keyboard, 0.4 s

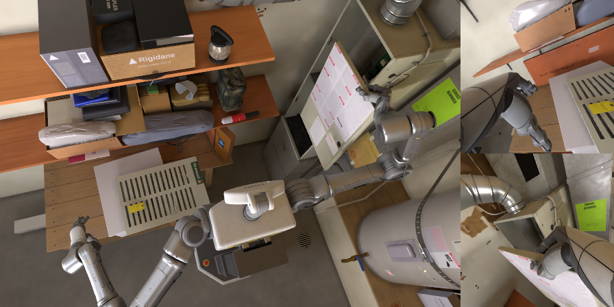R 546 768 579, -45 53 72, 86 4 51, 0, tips 18 45 133, 21 63 133, 8 60 137, -11 56 129. L -548 1399 146, 7 97 23, 56 15 -82, 104, tips 9 10 133, 25 -112 135, 6 -113 135, -11 -113 131. Camera 2460, 8 92 37, 100 -9 0

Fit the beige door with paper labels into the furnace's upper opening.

R> d34 r34 w24 i1 q1 j5 x1 thumb 0 0 -1 index 1 -2 -1 L> a1 f1 s1
